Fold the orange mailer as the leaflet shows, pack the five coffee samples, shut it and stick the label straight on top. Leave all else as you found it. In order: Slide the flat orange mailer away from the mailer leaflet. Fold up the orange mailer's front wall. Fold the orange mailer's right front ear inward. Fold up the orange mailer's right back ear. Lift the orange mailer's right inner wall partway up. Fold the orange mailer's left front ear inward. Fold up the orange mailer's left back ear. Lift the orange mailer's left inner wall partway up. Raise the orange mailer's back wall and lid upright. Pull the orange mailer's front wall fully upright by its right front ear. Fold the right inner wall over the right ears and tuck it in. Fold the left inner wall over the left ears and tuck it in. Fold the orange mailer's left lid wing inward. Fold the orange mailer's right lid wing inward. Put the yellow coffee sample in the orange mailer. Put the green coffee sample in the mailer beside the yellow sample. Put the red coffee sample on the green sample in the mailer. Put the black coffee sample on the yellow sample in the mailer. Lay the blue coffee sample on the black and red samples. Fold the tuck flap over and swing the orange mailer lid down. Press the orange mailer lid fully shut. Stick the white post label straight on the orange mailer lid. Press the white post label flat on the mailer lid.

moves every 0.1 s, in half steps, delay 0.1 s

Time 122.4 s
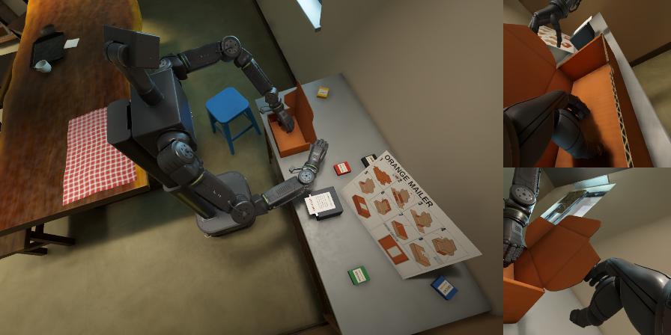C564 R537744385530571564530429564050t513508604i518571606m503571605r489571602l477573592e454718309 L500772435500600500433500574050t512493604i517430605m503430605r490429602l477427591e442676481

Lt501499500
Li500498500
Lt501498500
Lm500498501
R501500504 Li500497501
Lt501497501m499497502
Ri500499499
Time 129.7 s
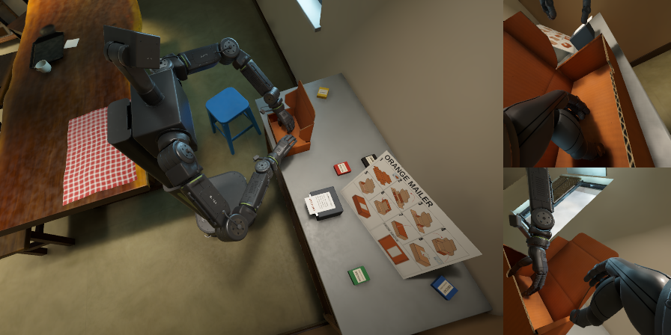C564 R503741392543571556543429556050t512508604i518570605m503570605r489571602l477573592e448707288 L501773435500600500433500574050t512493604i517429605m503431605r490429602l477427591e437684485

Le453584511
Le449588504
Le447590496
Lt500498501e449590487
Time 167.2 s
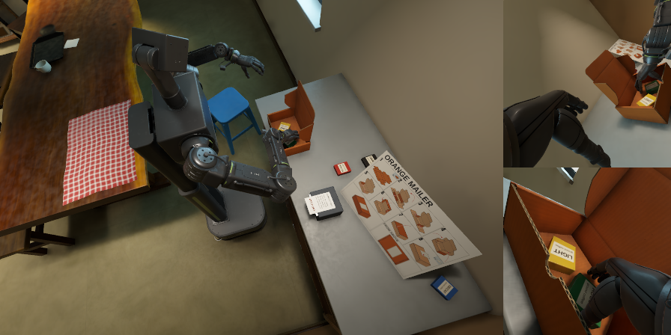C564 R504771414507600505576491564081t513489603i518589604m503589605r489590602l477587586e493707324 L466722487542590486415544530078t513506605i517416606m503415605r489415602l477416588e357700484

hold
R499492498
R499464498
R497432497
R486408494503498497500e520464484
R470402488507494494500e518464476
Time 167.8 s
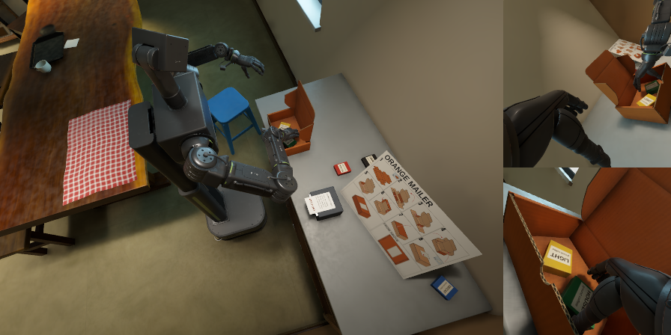C564 R504764414507600506576491564081t513489603i518589604m503589605r489590602l477587586e495704323 L466722487542590486415544530078t513506605i517416606m503415605r489415602l477416588e357700484

R451406472511490489500e509472458
R440418450515484486500e498478434
R456444417513484486500e487476400
R483470388510484491500e474464370
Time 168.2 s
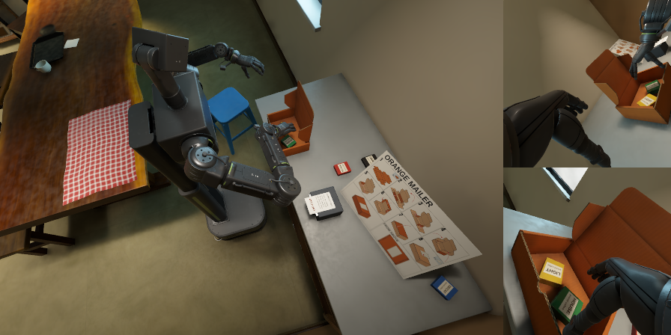C564 R497748409514598513570481568081t513490603i518589604m503589605r489590602l477587586e495699312 L466722487542590486415544530078t513506605i517416606m503415605r489415602l477416588e357699484

R512490372505486496500e462450357
R530498371502486499500e454438359
R557500384499492502500e457432383
R580498401495498504500e466434414
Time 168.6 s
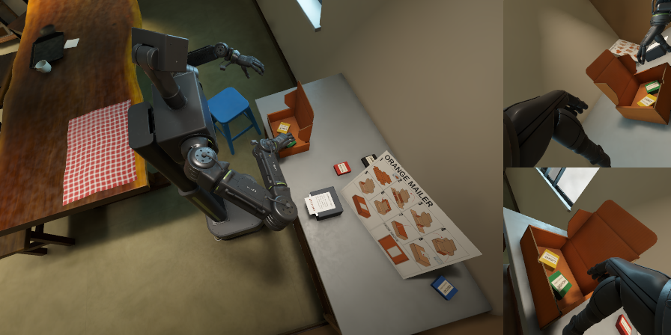C564 R499746388515597517564477574081t513489603i518589604m503589605r489590602l477587586e488690288 L466722486542590486415544530078t513506605i517416606m503415605r489415602l477416588e357700484

R599498416493506506500e478440444
R611498429493512506500e491450469
R618498448494520508500
R626498467495528505500
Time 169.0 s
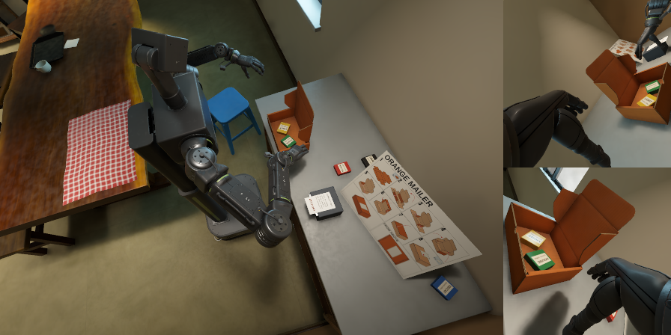C564 R516746374513598513567482572081t513489603i518589604m503589605r489590602l477587586e486681281 L466722486542590486415544530078t513506605i517416606m503415605r489415602l477416588e357700484

R630498482495536505500
R631498494495542505500
R631498499495546505500e545498564
R631498501495546504500e545498571
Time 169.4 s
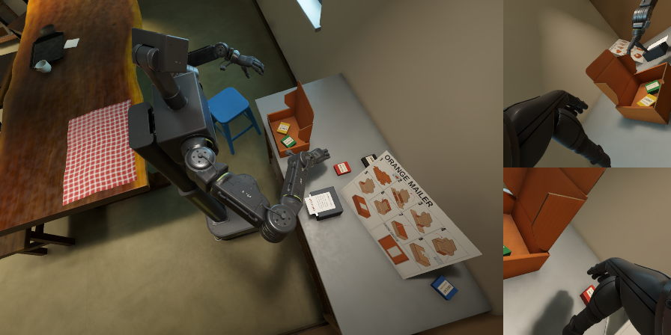C564 R539746371510599508581487557081t513489603i518589604m503589605r489590602l477587586e492680289 L466722486542590486415544530078t513506605i517416606m503415605r489415602l477416588e357700484

R631502501497546503500e545500581
R625512500497542503500
R596546500497534503500
R560576500498522501500
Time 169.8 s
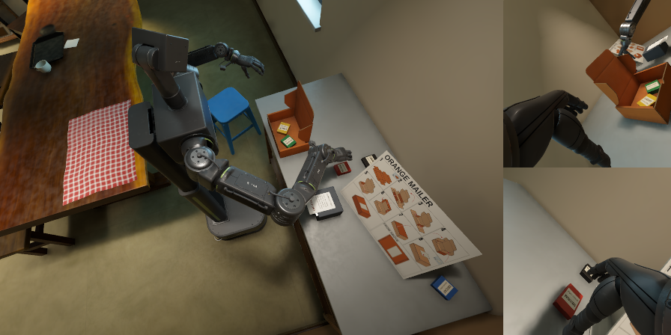C564 R562747371508600504594491534081t513489603i518589604m503589605r489590602l477587586e499680303 L466722486542590486415544530078t513506605i517416606m503415605r489415602l477416588e357699484

R527570501 L498498499
R508540500
R498514499
hold
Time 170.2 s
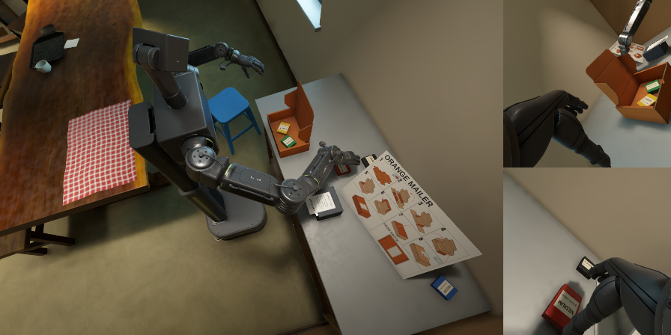C564 R568758371508600503596492527081t513489603i518589604m503589605r489590602l477587586e500686308 L466722487542590486415544530078t513506605i517416606m503415605r489415602l477416588e357699484

hold
hold
hold
hold
R498500501
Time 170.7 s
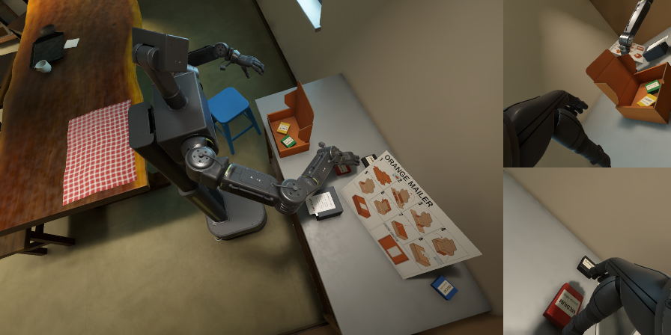C564 R568758371508600502596491527081t513489603i518589604m503589605r489590602l477587586e500686308 L466722487542590486415544530078t513506605i517416606m503415605r489415602l477416588e357699484

hold
hold
hold
R499524498
R499546496500502500500
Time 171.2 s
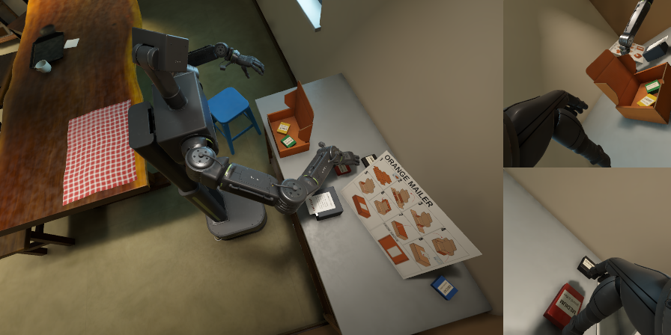C564 R568758372508600502596491527081t513489603i518589604m503589605r489590602l477587586e500687308 L466722487542590486415544530078t513506605i517416606m503415605r489415602l477416588e357699484

R499560496
R498554499
R498546499
R498538499e497518519
